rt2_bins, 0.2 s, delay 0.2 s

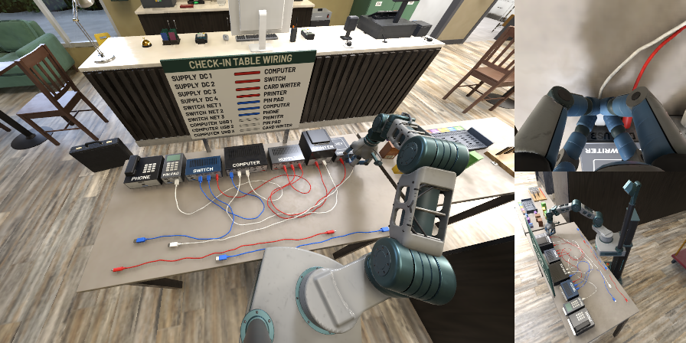R 677 -130 39, 9 5 -99, 33 94 8, 8, tips 0 -8 151, 8 0 151, 0 19 159, -20 0 160. Base. Head 16 54. Camera 10 183 719, 57 16 -81, 28 -96 0

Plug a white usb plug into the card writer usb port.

0 129 128 128 128 127 127 255 128 128 128 128 128 128 128 128 128 128 128 128 128 128 128 128 128
